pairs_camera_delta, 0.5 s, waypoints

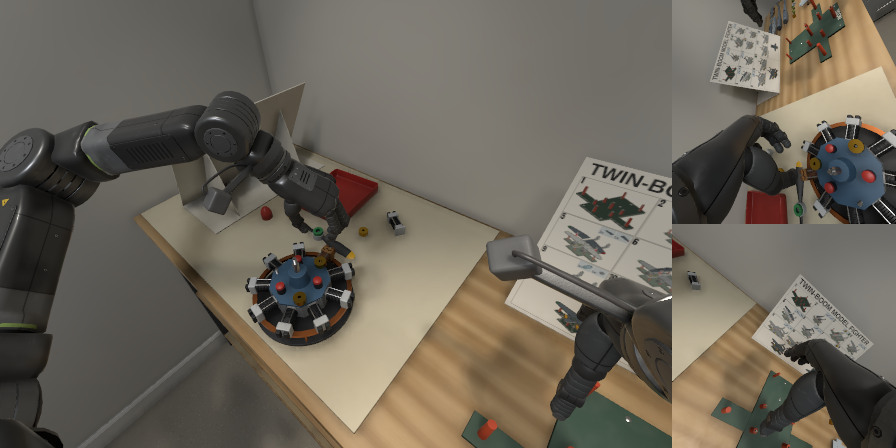R 245 134 304, 8 73 68, 67 -54 51, 96, tips 15 -12 123, 21 106 124, 4 106 125, -13 107 122, -28 104 102. L -34 10 534, 4 55 83, -97 -17 15, 32, tips 15 -23 124, 24 -70 125, 6 -70 125, -10 -40 66, -22 -39 60. Base. Camera 1398, -8 -73 -68

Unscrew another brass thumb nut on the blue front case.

R: position x=+0 y=+1 z=+0 | L: position x=-32 y=+76 z=-15 rotation rx=+2.1 ry=+23.7 rz=+22.3 grip=+1 thumb thumb_x=+0 thumb_y=+0 thumb_z=+0 index index_x=+0 index_y=+0 index_z=+0 middle middle_x=+0 middle_y=+0 middle_z=+1 little little_x=+0 little_y=+0 little_z=+0 | base forward=+0 left=+0 turn_left=+0.0
